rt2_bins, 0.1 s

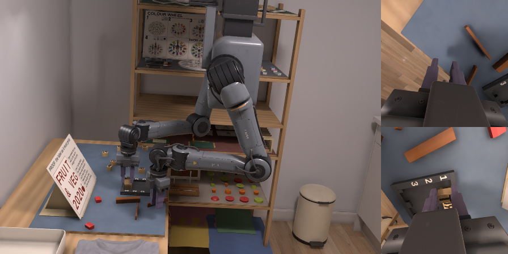R 400 25 76, 0 0 -100, 100 3 0, 27. L 256 219 82, 0 0 -100, 63 -78 0, 26. Base. Camera 158 1669 920, -1 -94 -33, -100 -2 8

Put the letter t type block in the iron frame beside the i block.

0 128 129 128 129 128 129 204 128 128 128 128 128 128 185 128 128 128
